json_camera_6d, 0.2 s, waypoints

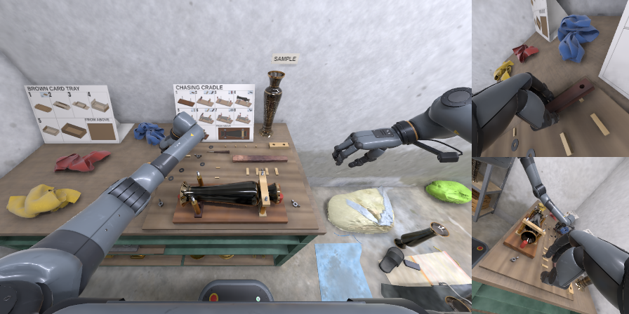R 353 16 503, -23 62 75, -96 -29 -6, 30, tips 17 24 123, 26 70 125, 6 70 125, -13 40 66. L -308 -18 789, 2 68 73, 100 -1 -2, 18, tips 16 -27 123, 25 -62 125, 6 -63 124, -13 -41 58. Base. Head 0 47. Camera 601, 0 -68 -73
{"right": {"position": [0.353, 0.016, 0.503], "rotation": [-0.174, 0.728, -0.663, -0.956, -0.285, -0.062], "gripper": 0.030, "thumb": [0.017, 0.024, 0.123], "index": [0.026, 0.070, 0.125], "middle": [0.006, 0.070, 0.125], "ring": [-0.013, 0.040, 0.066]}, "left": {"position": [-0.308, -0.018, 0.789], "rotation": [0.003, -0.732, 0.682, 1.000, -0.010, -0.016], "gripper": 0.018, "thumb": [0.016, -0.027, 0.123], "index": [0.025, -0.062, 0.125], "middle": [0.006, -0.063, 0.124], "ring": [-0.013, -0.041, 0.058]}, "base": [0.000, 0.000, 0.000], "head": [0.001, 0.821]}

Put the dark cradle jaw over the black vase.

{"right": {"position": [0.353, 0.016, 0.503], "rotation": [-0.175, 0.726, -0.665, -0.957, -0.284, -0.059], "gripper": 0.030, "thumb": [0.017, 0.024, 0.123], "index": [0.026, 0.070, 0.125], "middle": [0.006, 0.071, 0.124], "ring": [-0.013, 0.041, 0.066]}, "left": {"position": [-0.306, -0.019, 0.790], "rotation": [0.003, -0.732, 0.682, 1.000, -0.011, -0.016], "gripper": 0.004, "thumb": [0.020, -0.052, 0.115], "index": [0.024, -0.049, 0.120], "middle": [0.006, -0.050, 0.118], "ring": [-0.013, -0.041, 0.058]}, "base": [0.000, 0.000, 0.001], "head": [0.002, 0.821]}
